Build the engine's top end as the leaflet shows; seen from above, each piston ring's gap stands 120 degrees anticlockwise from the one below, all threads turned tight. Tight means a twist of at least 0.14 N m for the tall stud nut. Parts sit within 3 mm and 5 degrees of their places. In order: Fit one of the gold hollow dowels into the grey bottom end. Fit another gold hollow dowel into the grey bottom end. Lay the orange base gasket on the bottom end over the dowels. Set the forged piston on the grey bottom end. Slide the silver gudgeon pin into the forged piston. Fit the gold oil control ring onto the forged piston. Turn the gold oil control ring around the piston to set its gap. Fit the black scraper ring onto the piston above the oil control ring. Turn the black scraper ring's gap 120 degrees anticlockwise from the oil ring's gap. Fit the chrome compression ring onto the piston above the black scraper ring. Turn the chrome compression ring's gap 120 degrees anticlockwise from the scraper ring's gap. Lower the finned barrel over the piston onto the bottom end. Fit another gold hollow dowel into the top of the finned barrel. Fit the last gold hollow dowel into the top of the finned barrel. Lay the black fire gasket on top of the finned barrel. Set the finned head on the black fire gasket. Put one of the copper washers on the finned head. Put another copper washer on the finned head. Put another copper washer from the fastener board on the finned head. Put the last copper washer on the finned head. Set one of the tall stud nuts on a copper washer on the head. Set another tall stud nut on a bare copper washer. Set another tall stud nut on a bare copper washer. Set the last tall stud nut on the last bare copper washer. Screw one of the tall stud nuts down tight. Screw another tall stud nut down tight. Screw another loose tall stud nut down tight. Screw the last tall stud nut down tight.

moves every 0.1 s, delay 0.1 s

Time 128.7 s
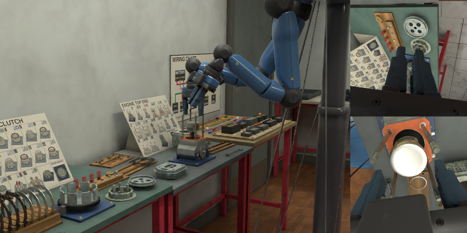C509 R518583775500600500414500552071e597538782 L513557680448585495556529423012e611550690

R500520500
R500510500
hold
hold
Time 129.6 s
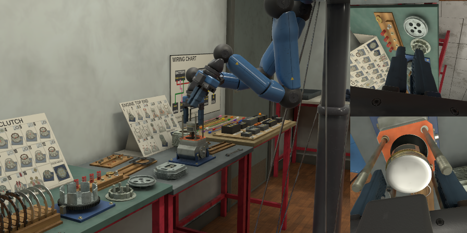C509 R518594775500600500417500556071e598539782 L513557680448585495556529423012e611550690

R500503500500522500500
R500503499500517500500
R500502499500510500491
R500501500500505500500
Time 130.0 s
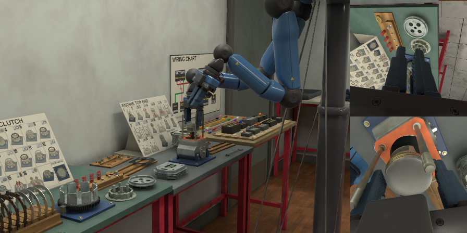C509 R518595775500600500438500578071e598539782 L513557680448585495556529423012e611550690

hold
hold
R500500500500497500500
R500500500500486500500
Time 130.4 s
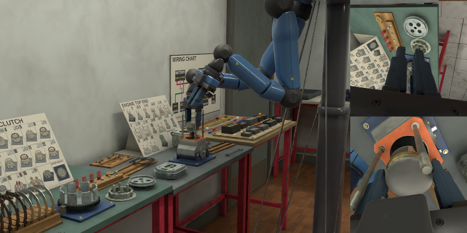C509 R518595775500600500440500580063e598539782 L513557680448585495556529423012e611550690

R501500500500473500500
R501500500500468500500
R500500500500467500500
R500499500500467500500
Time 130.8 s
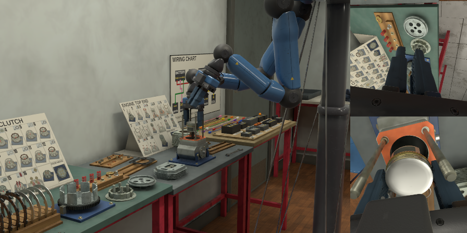C509 R518596775500600500413500550063e598539782 L513557680448585495556529423012e611550690

R500499500500469500500
R500500500500481500500
R500500500500494500505
hold
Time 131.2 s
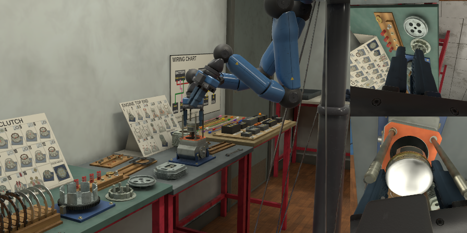C509 R518595775500600500401500517063e598538782 L513557680448585495556529423012e611550690

hold
hold
R500500500500504500500
R500500500500521500500
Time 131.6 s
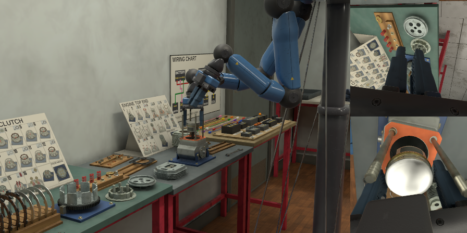C509 R518595775500600500401500516068e598538782 L513557680448585495556529423012e611550690

R500499500500540500500
R500499500500548500500
R501500500500546500494
R501500500500529500500
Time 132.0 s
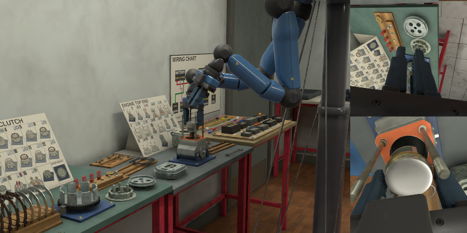C509 R518595775500600500422500562068e598538782 L513557680448585495556529423012e611550690

hold
hold
R500500500500498500500
R500500500500486500500
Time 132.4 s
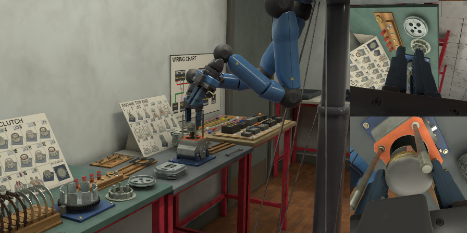C509 R518595775500600500440500580063e598539782 L513557680448585495556529423012e611550690

R500500500500473500500
R500500500500468500500
R500500499500467500500
R500499499500467500500
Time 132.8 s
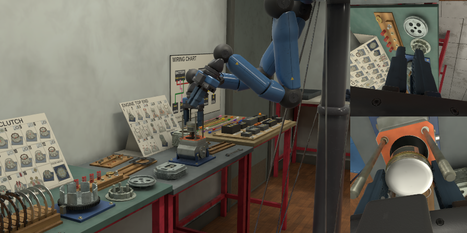C509 R518596775500600500413500550063e598539782 L513557680448585495556529423012e611550690

R500499500500469500500
R500500500500481500500
R500500500500494500505
hold
